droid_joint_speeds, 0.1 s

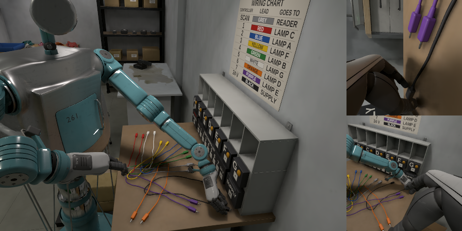R joints 69 83 -64 129 111 -46 10, 362 -199 295, -24 46 -85, 82 57 8, 96, tips 15 -12 123, 21 106 124, 4 106 125. L joints 58 -2 -44 20 83 -25 -115, 684 71 14, 66 10 -74, -15 99 0, 15, tips 15 -26 124, 15 -68 125, 6 -44 74. Torso joints 356. Base. Camera 683 -537 692, -30 84 -46, 93 36 3

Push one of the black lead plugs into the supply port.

[0.00, 0.00, 0.00, 0.00, 0.00, 0.00, 0.00, 0.00, 0.000, 0.000, 0.000, 0.000, 0.000, 0.000, 0.000, 0.000, 0.000, 0.00, 0.00, 0.00, 0.00, 0.00, 0.00, 0.00, 0.85, 0.000, 0.000, 0.000, 0.000, 0.000, 0.000, 0.000, 0.000, 0.000, 0.000, 0.000, 0.000, 0.00]
